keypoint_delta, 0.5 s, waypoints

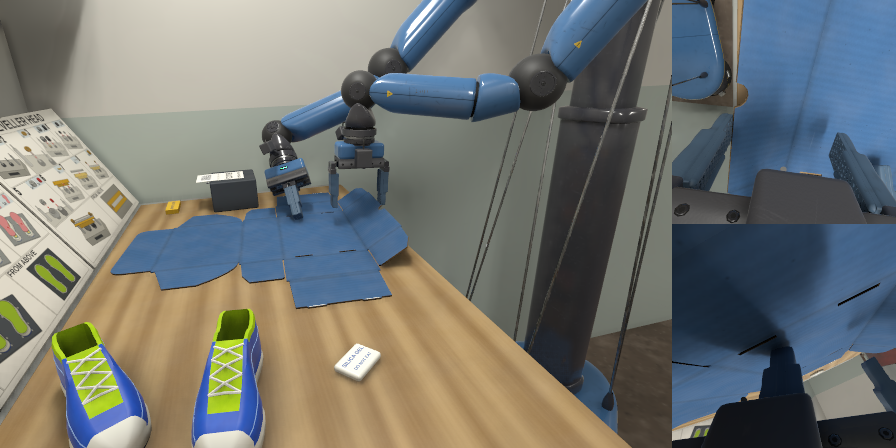R -98 289 842, 24 67 -70, 96 -27 8, 0. L 39 256 819, -3 100 -1, -98 -4 -20, 94. Base. Camera 322, -1 35 93, 100 3 0

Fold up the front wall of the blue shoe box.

R502510497504501502504500502 L486492501496498493496502495 B500500500
